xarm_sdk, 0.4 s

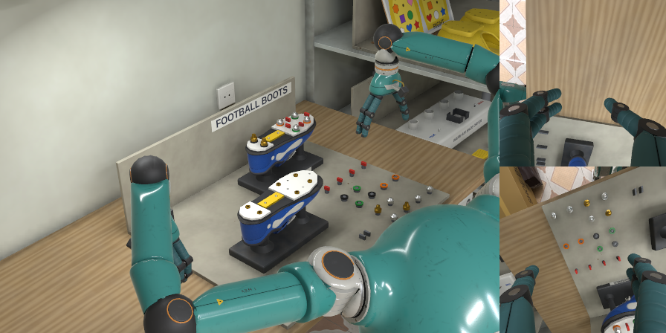R 540 -273 219, 0 0 -100, 0 100 0, 126, tips 0 -75 146, 12 74 147, -12 74 147. L 347 460 177, 1 -1 -100, 91 41 0, 62, tips 0 40 145, 12 -39 146, -12 -39 147. Base. Camera -743 849 1076, 76 -42 -50, -51 -86 -5
right.set_servo_cartesian([539.7, -272.7, 219.1, -179.8, 0.2, -180.0])
right.set_gripper_position(850)
right.move_thumb(0.0, -74.9, 145.6)
right.move_index(11.5, 73.6, 146.7)
right.move_middle(-11.5, 73.6, 146.7)
left.set_servo_cartesian([346.5, 460.2, 176.7, 179.9, 0.9, 114.0])
left.set_gripper_position(420)
left.move_thumb(0.0, 40.4, 145.1)
left.move_index(11.5, -39.1, 146.4)
left.move_middle(-11.5, -38.9, 146.6)
base.move(0.0, 0.0, 0.0)

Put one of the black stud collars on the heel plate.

right.set_servo_cartesian([542.5, -275.5, 217.0, -180.0, 0.1, -180.0])
left.set_servo_cartesian([349.2, 457.6, 176.9, 180.0, 0.6, 113.9])
left.set_gripper_position(423)
left.move_thumb(0.0, 40.6, 145.1)
left.move_index(11.5, -39.4, 146.4)
left.move_middle(-11.5, -39.3, 146.6)
base.move(0.1, -0.4, 0.1)
